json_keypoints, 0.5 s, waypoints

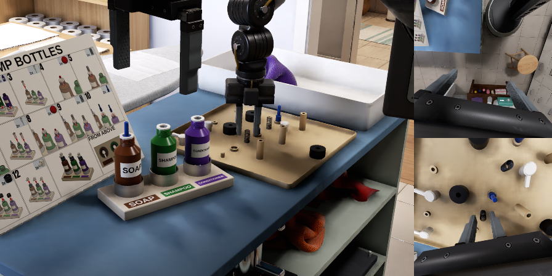R 466 -350 37, 0 0 -100, -93 -37 0, 29. L 389 359 405, 0 0 -100, -91 42 0, 110. Base. Camera 80 1046 650, 30 -86 -40, -94 -34 3
{"right": {"points": [465.5, -350.4, 157.4, 488.2, -341.2, 37.4, 443.0, -359.0, 37.3]}, "left": {"points": [388.7, 358.7, 524.6, 330.2, 386.3, 404.4, 448.0, 331.4, 404.7]}, "base": [0.0, 0.0, 0.000]}

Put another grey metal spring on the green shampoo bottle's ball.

{"right": {"points": [465.5, -350.3, 157.6, 483.0, -343.1, 37.6, 448.2, -356.9, 37.6]}, "left": {"points": [388.5, 358.8, 524.6, 330.0, 386.3, 404.4, 447.8, 331.4, 404.8]}}
